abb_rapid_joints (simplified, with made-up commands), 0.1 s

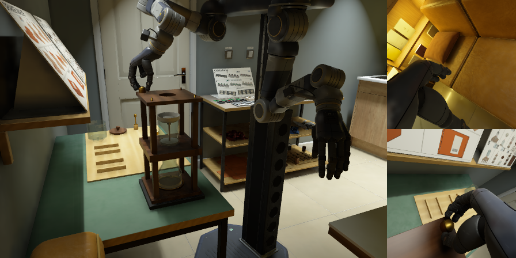R joints 0 107 -110 80 84 -101 134, 499 -35 386, 0 -1 -100, 51 -86 0, 26, tips 14 27 124, 24 68 125, 5 67 125, -10 43 56, -22 42 51. L joints 83 -6 -7 123 17 -84 -27, 224 482 236, 0 0 -100, -70 -72 0, 96, tips 15 12 123, 21 -106 124, 4 -106 125, -13 -107 122, -28 -104 102. Torso joints 765. Base. Camera 853 857 547, -51 -80 -32, -85 53 0
T_ROB_R: MoveAbsJ [-0.2,107.1,-109.6,79.9,84.5,-101.0,134.3], v10, fine, tool0;
T_ROB_R: g_MoveTo 26.0;
T_ROB_R: Set_thumb [13.8,26.7,124.2];
T_ROB_R: Set_index [24.5,68.1,125.1];
T_ROB_R: Set_middle [5.4,67.3,125.0];
T_ROB_R: Set_ring [-10.0,43.0,55.8];
T_ROB_R: Set_little [-21.9,41.7,51.2];
T_ROB_L: MoveAbsJ [83.2,-6.2,-7.1,123.3,17.1,-84.3,-27.2], v10, fine, tool0;
T_ROB_L: g_MoveTo 96.0;
T_ROB_L: Set_thumb [15.0,12.0,123.1];
T_ROB_L: Set_index [21.1,-105.7,124.2];
T_ROB_L: Set_middle [4.0,-106.2,125.3];
T_ROB_L: Set_ring [-12.6,-106.9,121.5];
T_ROB_L: Set_little [-28.2,-104.4,102.2];
Set_torso [765.3];
Set_base [0.0,0.0,0.0];

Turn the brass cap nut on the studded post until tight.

T_ROB_R: MoveAbsJ [7.9,109.2,-107.2,92.3,75.9,-89.6,117.9], v500, fine, tool0;
T_ROB_R: g_MoveTo 32.1;
T_ROB_R: Set_thumb [14.9,23.0,124.2];
T_ROB_R: Set_index [24.6,69.8,125.1];
T_ROB_R: Set_middle [5.4,70.3,125.1];
T_ROB_R: Set_ring [-10.0,40.8,60.0];
T_ROB_R: Set_little [-20.9,39.5,55.4];
T_ROB_L: MoveAbsJ [83.1,-6.2,-7.1,123.4,17.1,-84.3,-27.2], v10, fine, tool0;
Set_base [0.1,0.1,0.0];
